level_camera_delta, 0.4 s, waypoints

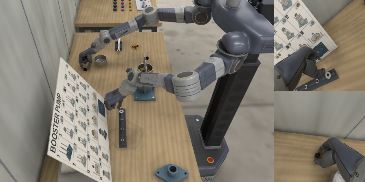R -305 938 1159, -11 92 -38, -96 0 29, 12, tips 15 27 125, 15 65 126, 7 44 74, -10 40 66, -22 39 60. L -99 907 800, 0 100 1, 100 0 8, 21, tips 15 -22 125, 15 -72 125, 6 -43 74, -10 -40 66, -22 -39 60. Base. Camera 959, 2 70 71, 100 -2 0

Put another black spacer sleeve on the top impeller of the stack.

R500506500500500500488t500505499i501493498m499500500r501500500l500500500 L501499500500500500501t500500500i500500500m500500500r500500500l500500500 B499500500
